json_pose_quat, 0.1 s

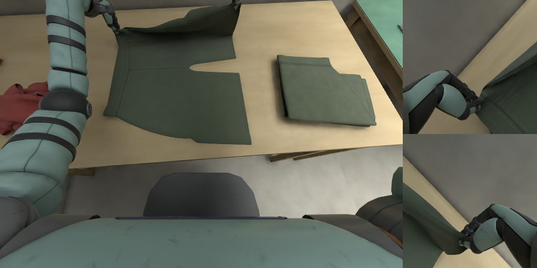R 730 -109 143, 23 2 -97, 97 7 23, 1, tips 13 26 104, 18 38 104, 3 40 106. L 740 324 53, 7 1 -100, -99 -8 -7, 0, tips 14 -27 104, 18 -37 104, 3 -35 104. Base. Head 0 56. Camera 195 0 417, 31 0 -95, 0 -100 0
{"right": {"position": [0.730, -0.109, 0.143], "rotation": [0.080, 0.677, 0.727, 0.085], "gripper": 0.001, "thumb": [0.013, 0.026, 0.104], "index": [0.018, 0.038, 0.104], "middle": [0.003, 0.040, 0.106]}, "left": {"position": [0.740, 0.324, 0.053], "rotation": [0.028, -0.733, 0.679, -0.024], "gripper": 0.000, "thumb": [0.014, -0.027, 0.104], "index": [0.018, -0.037, 0.104], "middle": [0.003, -0.035, 0.104]}, "base": [0.000, 0.000, 0.000], "head": [0.000, 0.979]}

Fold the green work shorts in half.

{"right": {"position": [0.715, -0.111, 0.156], "rotation": [0.086, 0.675, 0.726, 0.097], "gripper": 0.000, "thumb": [0.017, 0.061, 0.086], "index": [0.014, 0.016, 0.090], "middle": [0.005, 0.026, 0.098]}, "left": {"position": [0.721, 0.322, 0.072], "rotation": [0.045, -0.732, 0.678, -0.043], "thumb": [0.017, -0.059, 0.087], "index": [0.014, -0.017, 0.090], "middle": [0.005, -0.027, 0.098]}, "head": [0.002, 0.979]}
